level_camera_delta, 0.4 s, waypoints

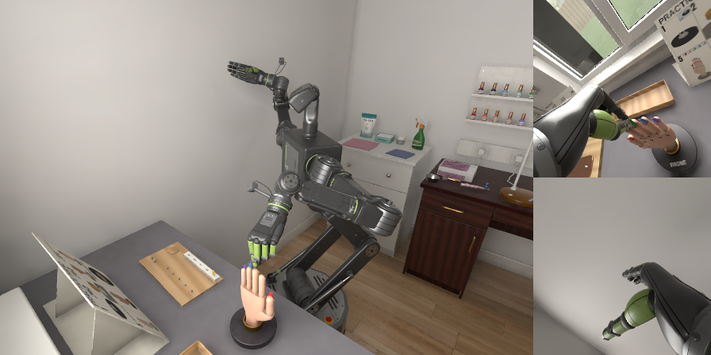R -131 116 1457, -74 -27 -61, -60 -14 79, 96, tips 15 -12 123, 21 106 124, 4 106 125, -13 107 122, -28 104 102. L -20 531 623, -9 98 -18, 48 20 86, 0, tips 16 -40 124, 17 -52 126, 7 -45 63, -10 -43 56, -22 -42 51. Base. Camera 789, 0 42 91, 100 -1 0

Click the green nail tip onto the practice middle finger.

R500500500500500500500 L501504501500500500500t502491497i501510497m500500500r500500500l500500500 B500500500
